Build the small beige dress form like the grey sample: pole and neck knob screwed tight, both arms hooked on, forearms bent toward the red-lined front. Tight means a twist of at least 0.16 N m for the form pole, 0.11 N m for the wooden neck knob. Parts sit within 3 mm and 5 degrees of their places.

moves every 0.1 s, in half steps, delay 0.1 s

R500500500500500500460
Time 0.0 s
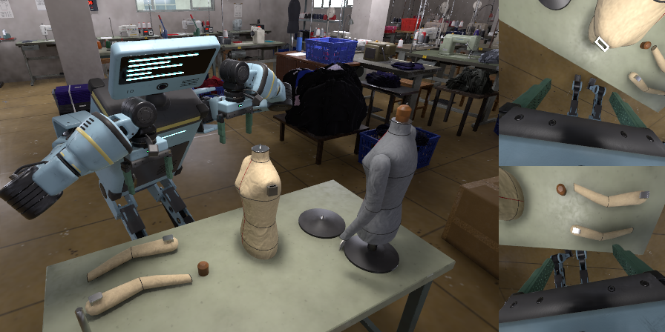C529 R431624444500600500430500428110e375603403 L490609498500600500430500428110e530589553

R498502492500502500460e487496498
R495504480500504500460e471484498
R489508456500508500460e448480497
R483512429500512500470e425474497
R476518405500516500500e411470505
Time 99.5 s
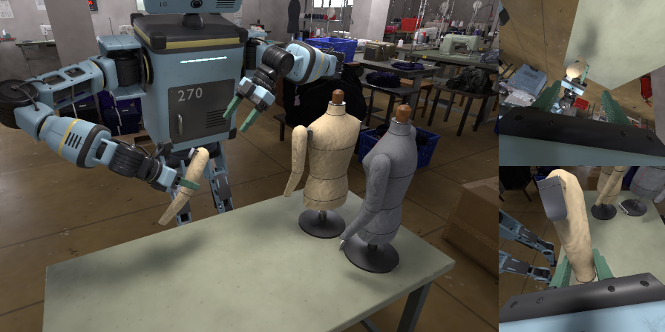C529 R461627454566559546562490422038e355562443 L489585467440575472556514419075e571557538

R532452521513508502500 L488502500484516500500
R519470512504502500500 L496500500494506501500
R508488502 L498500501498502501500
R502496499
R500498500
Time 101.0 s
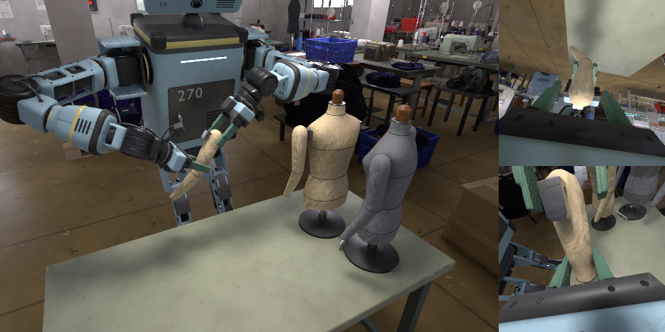C529 R468616459569555548555504416038e358559441 L474596462436571471542501409075e565566532

L490512494
hold
L500500500499500498500
L500500500499500498479
hold
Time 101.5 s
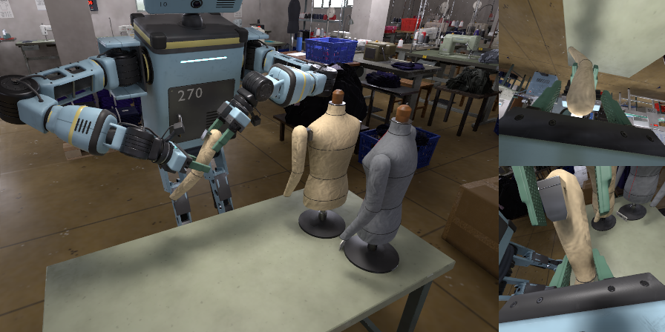C529 R468616459569555548555504416038e358559441 L472599461436571470542500409075e563568529

hold
hold
L500500500500500500460
L500500500500500500460
L500500500500500500460
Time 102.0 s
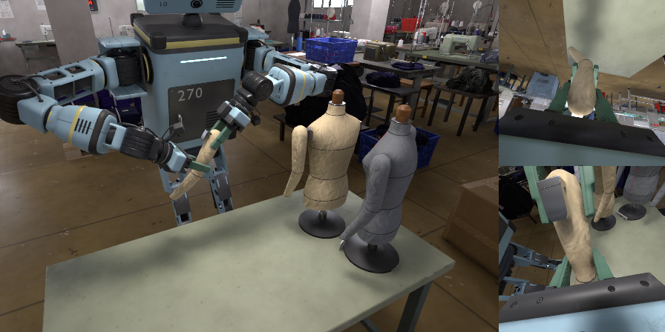C529 R468616459569555547555504416038e358559441 L472599461436571470542500409044e563568529

L500500500500500500490
L500500500500500500490
L500500500500500500490
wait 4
R500500500500500500515
hold
hold
hold
R495496496500500500515
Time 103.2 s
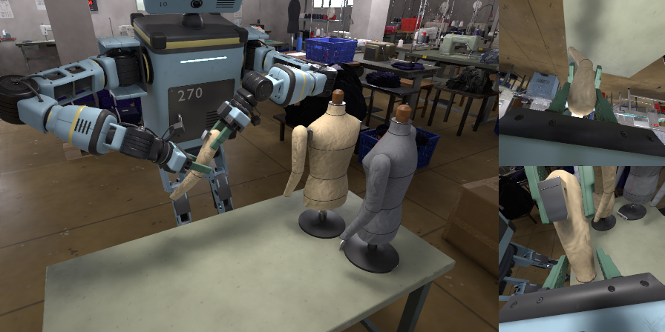C529 R468616459569555547555504416053e358559441 L472599461436571471542500409043e563568529

R486490492
R473478481 L501500502
R459466473 L502500503
R453464469 L513498515502500499500
R459468473 L531496531502500496500
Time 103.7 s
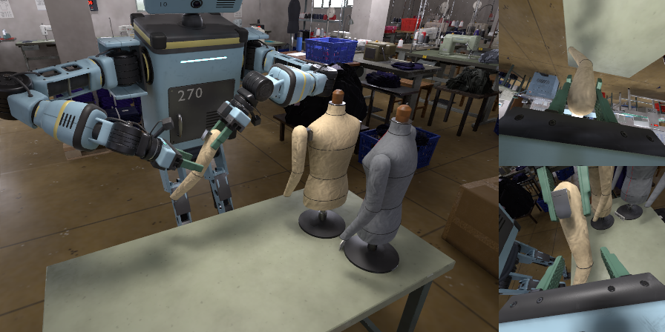C529 R461610454569555547555504416068e352558444 L473599462436571471542500409043e563568530

R474478483 L552492551505498493500e541478548
R489492493 L571492572506498490500e552472567
R499498498 L583490586506500487500e557474585
L588490590506500487500e551478595
L589488592506500487500e547476602
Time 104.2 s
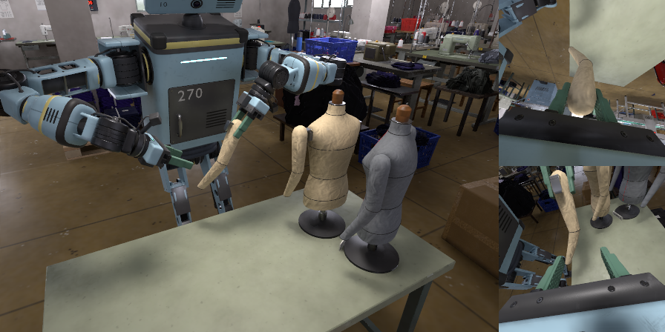C529 R456607451569555547555504416068e347557448 L490597480443578473543500410043e575563545

L589490592508500486500e539478609
L593490587509500488500e528482610
L600486579506500487500e520480613
L605490567508500486500e513484603
L611488554508500486500e504486592
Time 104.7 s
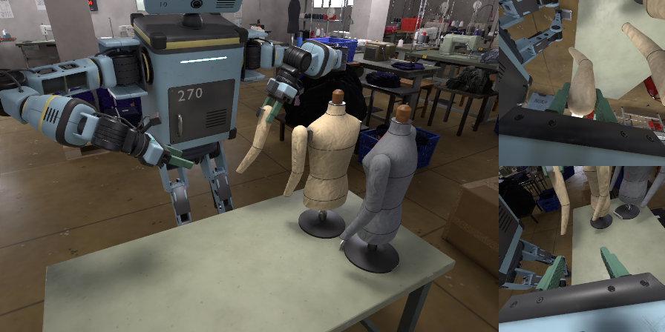C529 R456607451569555548555504416068e347557448 L516594504454586478544500410043e585557576

L620486545506500487500e497486584
L623488538506500487500
L626488536508500486500
L626488536508500486500
L623486527506500487500
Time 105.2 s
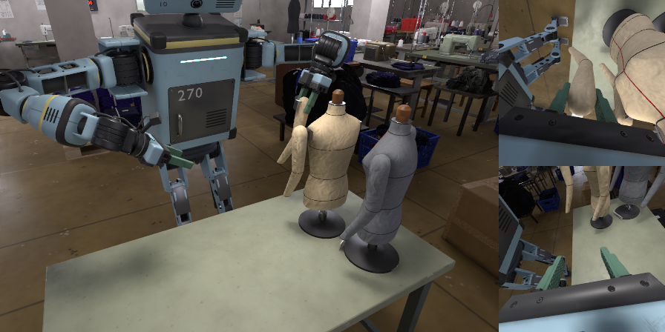C529 R456607451569555547555504416068e347557448 L549590516465592484544501410043e584554597

L621488514506500485500
L617490491507500484500
L611490465508498486500e509488447
L603494442508498486500
L595496428506500485500
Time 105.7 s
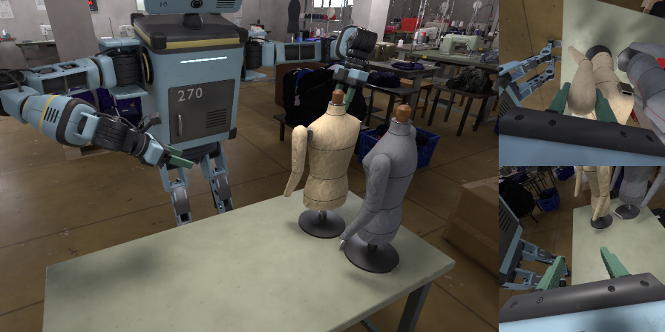C529 R456607451569555547555504416068e347557448 L581587514476596489545501411043e584552595

L576502427504500486500
L552512438503500489500
L530516455502500492500
L511516475
L500512488
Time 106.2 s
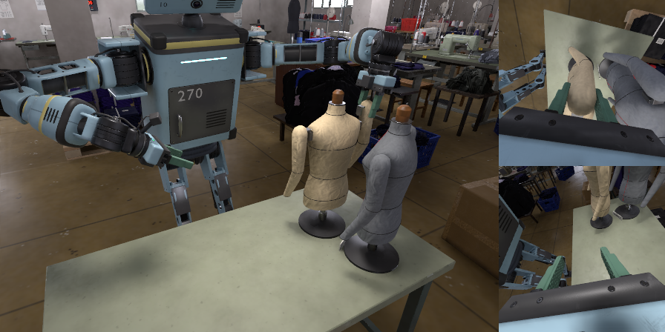C529 R456607451569555547555504416068e347557448 L596589498485599493545500411043e584551575

hold
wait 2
L499500498
L496502498
L496504498
L496508498
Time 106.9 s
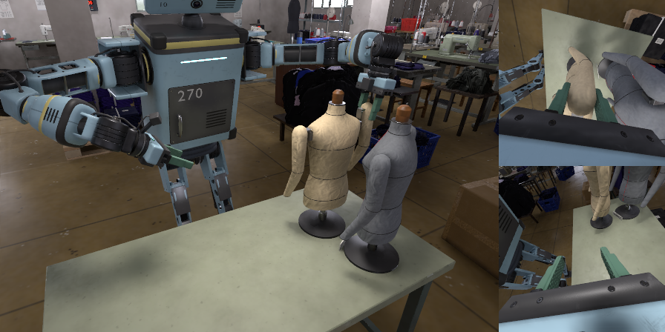C529 R456607451569555547555504416068e347557448 L596590497485599493545500411043e584552574

L499510498
L499510498
L500510500
L500512500
L500510500
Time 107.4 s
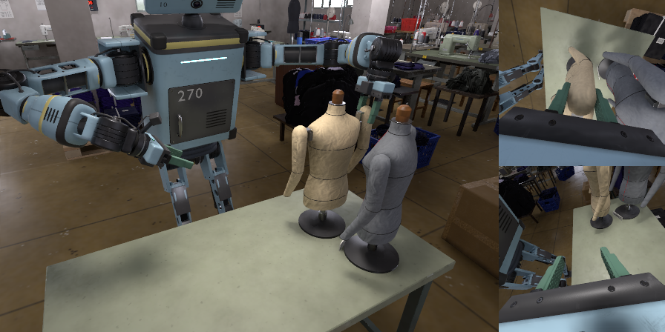C529 R456607451569555547555504416068e347557448 L595593497485599493545500411043e584553574

L498510501
L498510501
L500512500
L500512500
L500512500
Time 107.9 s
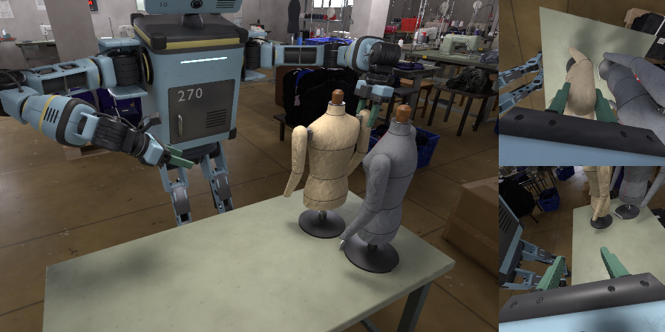C529 R456607451569555547555504416068e347557448 L595596497485599493545500411043e584554574

L500510500
L500510500
L500510500
L500508500
L500500500
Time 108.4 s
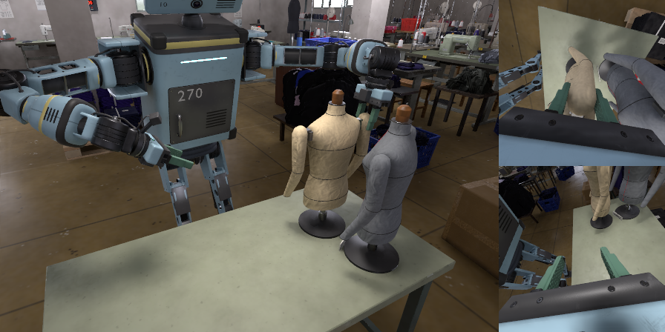C529 R456607451569555547555504416068e347557448 L595599497485599492545500411043e584555574

hold
hold
hold
hold
hold
L500500500500500500515
